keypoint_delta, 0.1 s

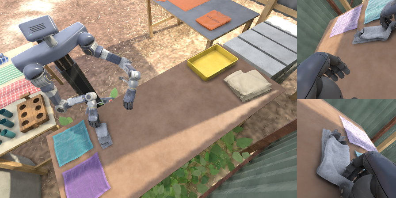R -516 1140 504, 2 96 -28, 7 -28 -96, 10, tips 16 40 121, 21 63 124, 4 67 124, -12 64 122, -28 66 109. L -241 1005 602, -4 100 -8, 41 9 91, 49, tips 15 -15 124, 21 -79 125, 4 -79 126, -13 -79 122, -28 -81 109. Base. Camera 1959, -8 84 54, 100 9 0

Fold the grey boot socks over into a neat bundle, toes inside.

R500501500499502504500499496t499495502i500500501m500498500r500497500l500497500 L500500500502500504498500496t500500500i500500500m500500500r500500500l500500500
